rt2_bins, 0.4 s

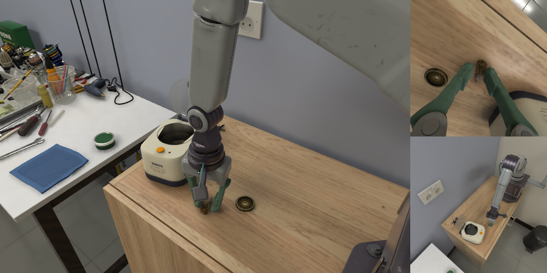R 385 21 21, 1 0 -100, 96 29 1, 21. Camera 115 339 511, 51 -61 -61, -78 -63 -3

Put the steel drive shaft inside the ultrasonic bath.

0 128 128 118 128 129 128 255
